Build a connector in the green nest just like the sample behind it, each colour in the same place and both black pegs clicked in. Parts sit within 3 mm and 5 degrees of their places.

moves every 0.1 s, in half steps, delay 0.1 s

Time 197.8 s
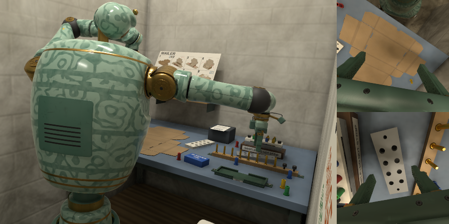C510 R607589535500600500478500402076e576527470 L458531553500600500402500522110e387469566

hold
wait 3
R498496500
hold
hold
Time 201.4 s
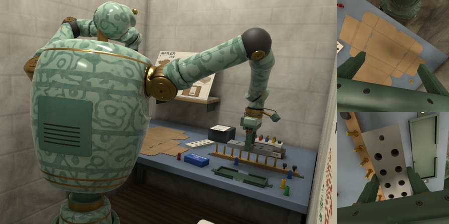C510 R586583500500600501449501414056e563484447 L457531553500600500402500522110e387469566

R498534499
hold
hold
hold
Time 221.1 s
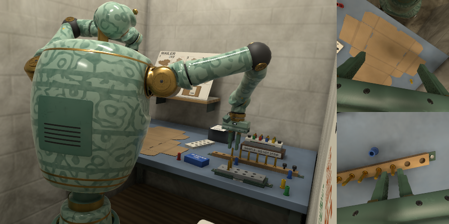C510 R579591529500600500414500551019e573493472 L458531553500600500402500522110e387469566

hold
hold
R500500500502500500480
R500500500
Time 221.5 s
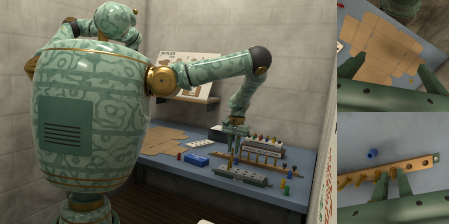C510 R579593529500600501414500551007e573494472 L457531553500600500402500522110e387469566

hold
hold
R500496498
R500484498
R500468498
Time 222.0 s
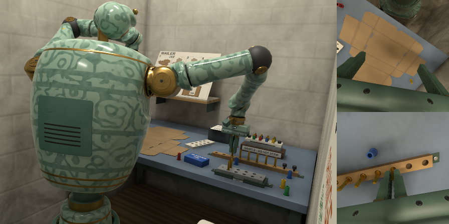C510 R579592529500600501414499551006e573492472 L458531553500600500402500522110e387469566

R500454500
R499446496
R496442478
R494446454
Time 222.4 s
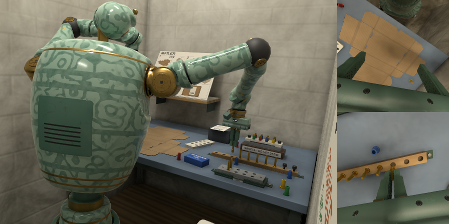C510 R579582528500600501414500551006e569483468 L458531553500600500402500522110e388469566

R492466428
R491488409498500500500
R491498401
R489500402
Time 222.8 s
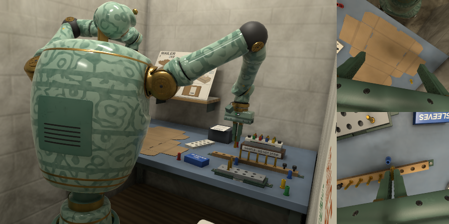C510 R577576512500600501414500551006e560474456 L457531553500600500402500522110e387469566

R489500402
R490502404
R492518421
R494534446
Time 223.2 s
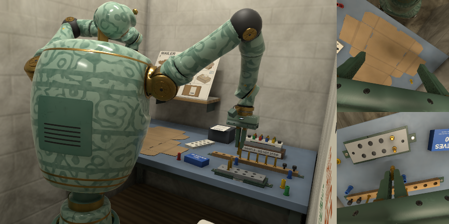C510 R575577491500600501414500552006e552470445 L457531553500600500402500522110e387469566

R497544474
R498544492
R500526498
R500508498
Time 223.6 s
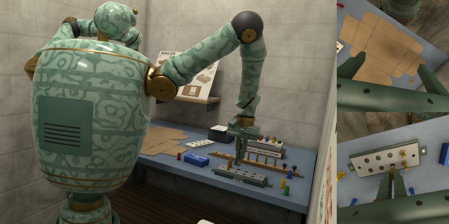C510 R574586486500600500414500551006e555474446 L458531553500600500402500522110e387469566

hold
hold
hold
R500502502
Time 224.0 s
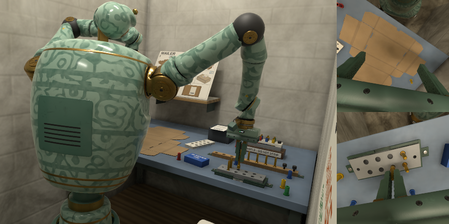C510 R574586485500600500414500551006e556474446 L458531553500600500402500522110e387469566

R500508502
R500510500
R500510500
R500510500e505510497
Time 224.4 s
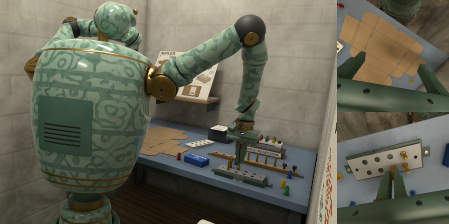C510 R574589486500600500414500551006e557475447 L457531553500600500402500522110e387469566

R500510498
R500510500
R500508500
R500504500
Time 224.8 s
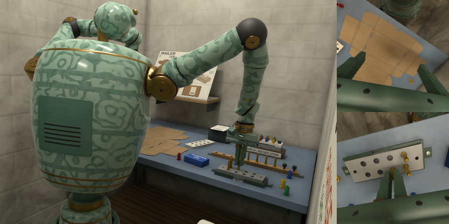C510 R574591486500600500414500551006e558477447 L457531553500600500402500522110e387469566

hold
hold
R500500498500500500510
hold
hold
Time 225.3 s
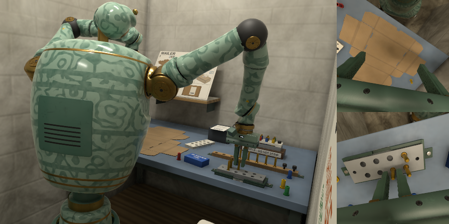C510 R575591486500600500414500551016e558477447 L457531553500600500402500522110e387469566

hold
R500496500
R500486500
R499474502500500500503
R501466510
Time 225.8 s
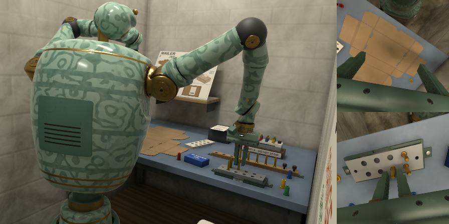C510 R575588486500600500414500552019e557475447 L458531553500600500402500522110e387469566

R505466521
R517480549
R524494576
R527500590
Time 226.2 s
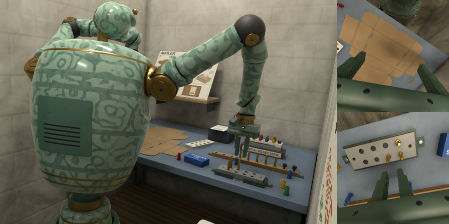C510 R578584497500600500414500551019e559476451 L457531553500600500402500522110e387469566

R528500594
R528498594
R527498590e540554541
R523500573e532552529
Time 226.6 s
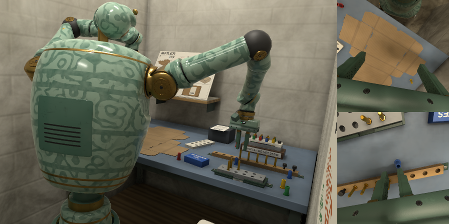C510 R584584517499600499414500552019e569486461 L457531553500600500402500522110e387469566

R515500552
R507500527
hold
R500498500
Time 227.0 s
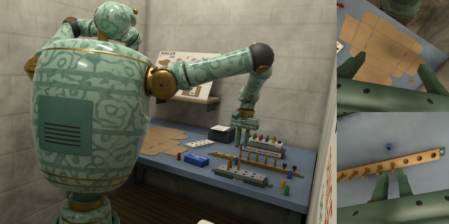C510 R586584524500600500414500552019e572492464 L457531553500600500402500522110e388469566

hold
R500502498
R500518498
R500534500
R500540500
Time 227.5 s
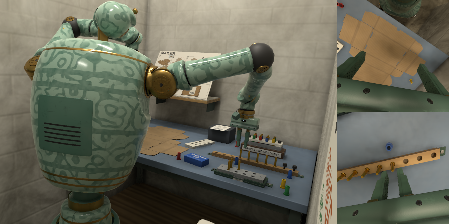C510 R586588524500600500414500551019e573495465 L457531553500600500402500522110e387469566

R500534498
R500520498
hold
hold
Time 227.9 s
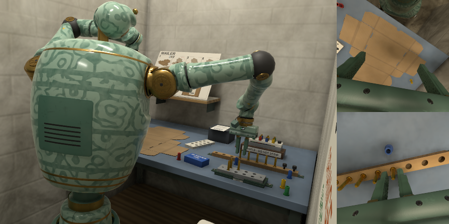C510 R586593524500600500414500551019e574498465 L457531553500600500402500522110e387469566

R500498500500498500480
hold
hold
hold
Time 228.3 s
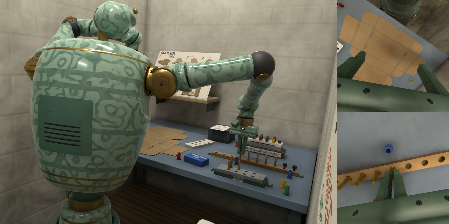C510 R586593524500600500414500551006e574498465 L457531553500600500402500522110e387469566

R500496498
R500484498
R500466500
R500450500
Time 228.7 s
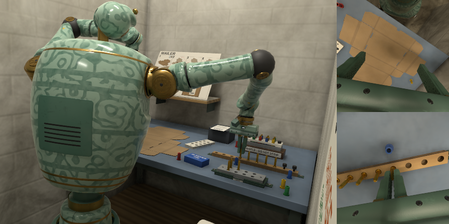C510 R586589524500600500414500551006e573495465 L458531553500600500402500522110e388469566

R499442494
R489442472500500500500
R480450447
R474470424
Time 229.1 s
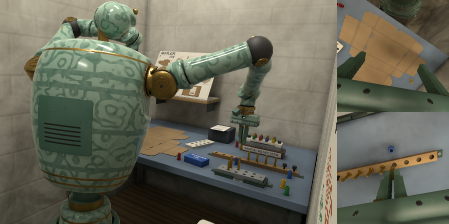C510 R584577519500600500414500551006e567483460 L458531553500600500402500522110e388469566

R468490407
R466498401
R464500402
R464500402e445474440
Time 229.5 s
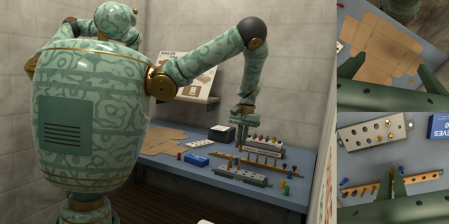C510 R577576498500600501414500551006e556473447 L458531553500600500402500522110e387469566

R465502404
R471516421
R479532443
R490544470
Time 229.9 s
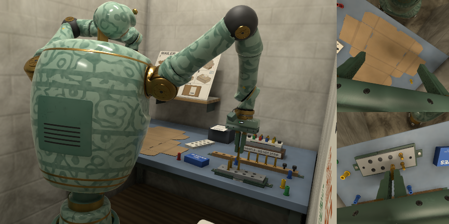C510 R571580481500600500414500551006e548471438 L457531553500600500402500522110e387469566

R498546490
R500530498
hold
hold
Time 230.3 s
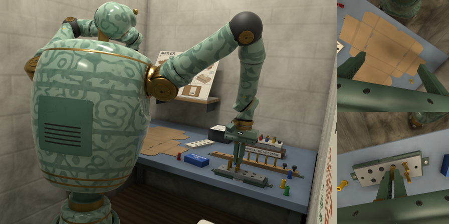C510 R571586479500600500414500551006e552474440 L458531553500600500402500522110e387469566

hold
R500500500
R500504502
R500508502
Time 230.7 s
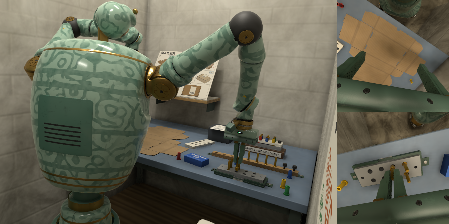C510 R571587480500600500414500551006e552474440 L457531553500600500402500522110e387469566

R500510500
R500510498
R500510500
R500510500e505510497
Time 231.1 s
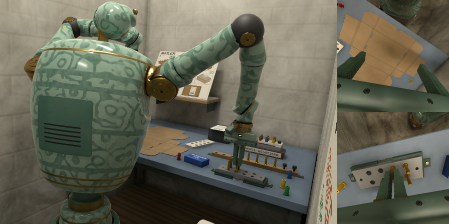C510 R571590480500600500414500551006e554476441 L457531553500600500402500522110e387469566

R500510500
R500508500
hold
hold
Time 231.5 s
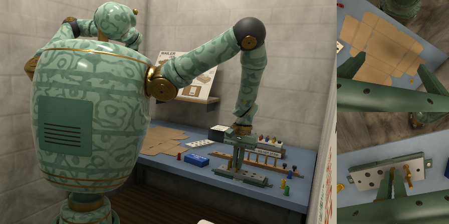C510 R571591480500600500414500551006e555478441 L457531553500600500402500522110e387469566

hold
R500500498500500500510
hold
hold
hold
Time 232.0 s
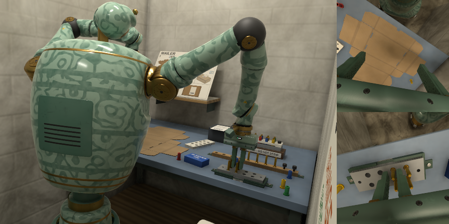C510 R571591480500600500414500551016e555478441 L457531553500600500402500522110e387469566

R500492500
R500478500
R504468507500500500503
R510466522
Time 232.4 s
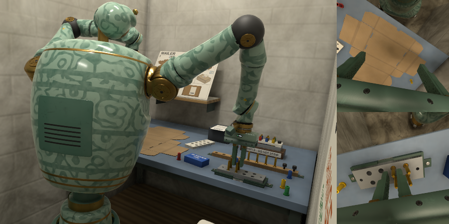C510 R571587480500600500414500551018e553475440 L457531553500600500402500522110e387469566

R526474543
R541488570
R551498586
R554502591e553546544
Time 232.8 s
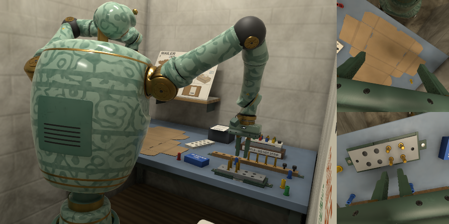C510 R580584494500600500414500551019e559478447 L457531553500600500402500522110e387469566

R553500592e550554543
R553498594
R548500583
R537500565
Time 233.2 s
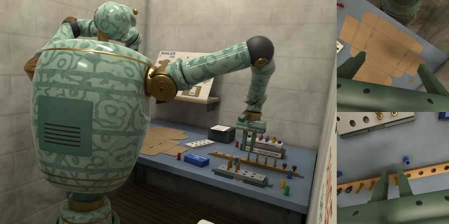C510 R591584514499600499414499551019e569491457 L458531553500600500402500522110e387469566

R525498541
R510498516
hold
R500500500
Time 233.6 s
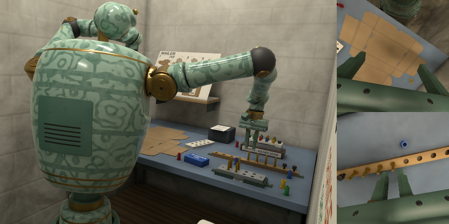C510 R594584519499600500414500551019e572495460 L457531553500600500402500522110e387469566

hold
R500510500
R500526498
R500538498
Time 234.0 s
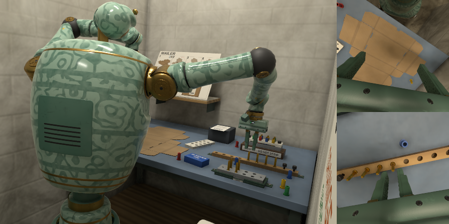C510 R594586520500600500414500551019e572497460 L457531553500600500402500522110e387469566

R500540500502502500500
R498530499
hold
hold
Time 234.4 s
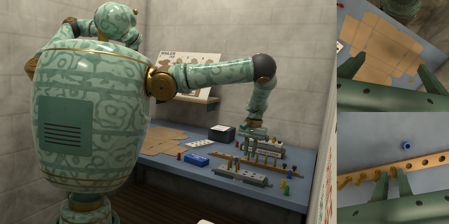C510 R594593519500600500414500552019e573500461 L458531553500600500402500522110e387469566

R500498500
R500500500500500500480
hold
hold
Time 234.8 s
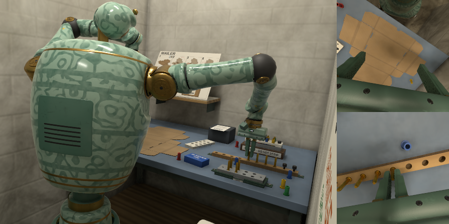C510 R594593519500600500414500552006e573500461 L457531553500600500402500522110e387469566

hold
R500490500
R500474500
R500454500
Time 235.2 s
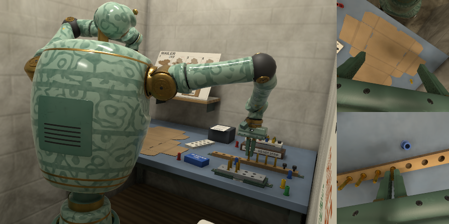C510 R594590520500600501414500552006e573499461 L458531553500600500402500522110e387469566

R500438498
R493436481
R481448451
R472466423e458442449
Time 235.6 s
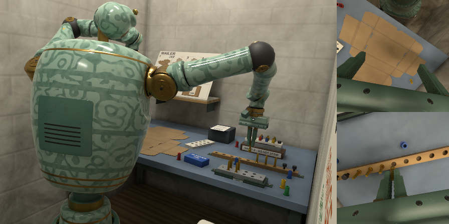C510 R592578515500600501414500552006e568488456 L458531553500600500402500522110e388469566

R467484405e452450440
R465496397498500500500e448458441
R463500396
R465508406
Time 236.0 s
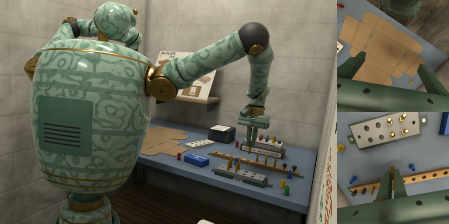C510 R584576491501600500414500552006e556478443 L457531553500600500402500522110e387469566

R472520423
R483536449
R492550477
R497544495
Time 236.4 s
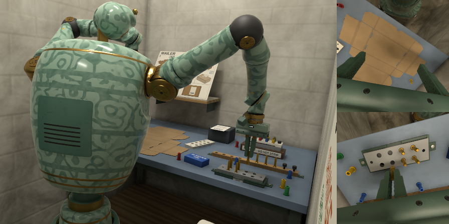C510 R581584482500600500414500552006e553478438 L457531553500600500402500522110e387469566

R500520500
hold
hold
hold
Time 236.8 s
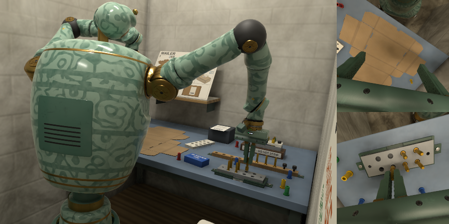C510 R581586482500600500414500552006e555479439 L457531553500600500402500522110e387469566

R500502500
R500506500
R498508500
R498510500
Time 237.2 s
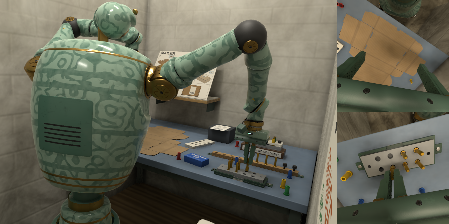C510 R581588482500600500414500552006e556480439 L457531553500600500402500522110e387469566

R500510500
R500510500
R500510500
R500510500
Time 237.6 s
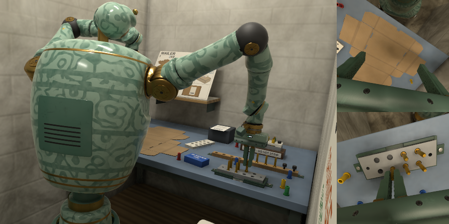C510 R581590482500600500414500552006e557481440 L457531553500600500402500522110e387469566

R500506498e503508495
R500502498
hold
hold
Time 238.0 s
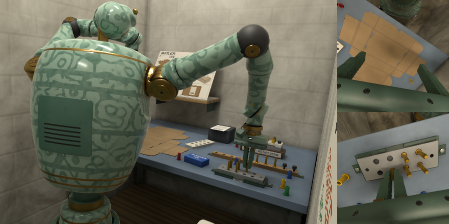C510 R581591482500600500414500551006e557482440 L457531553500600500402500522110e387469566

hold
R500498500500500500510
hold
hold
hold
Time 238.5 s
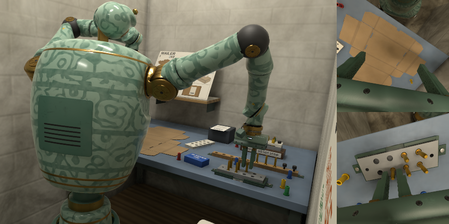C510 R581591482500600500414500551016e557482440 L457531553500600500402500522110e387469566

R500492500
R500480500
R501470504500500500503
R504466509
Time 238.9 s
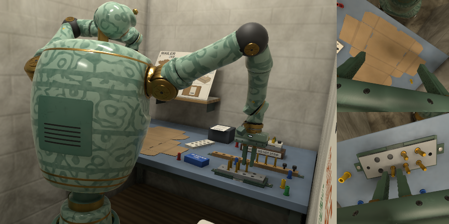C510 R581587482500600500414500552020e556480439 L457531553500600500402500522110e388469566

R518472528
R535486555
R548498574
R550502580
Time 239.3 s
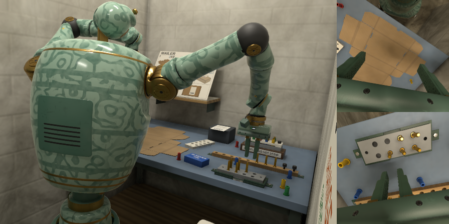C510 R588584493500600500414500552019e561483445 L457531553500600500402500522110e387469566

R550500580
R552498580e542556541
R545498571
R535500555
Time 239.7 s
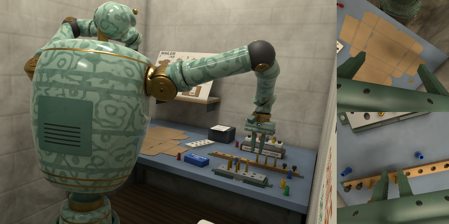C510 R599583510499600500414500552019e570494454 L458531553500600500402500522110e387469566

R521500534
R508498514
hold
hold
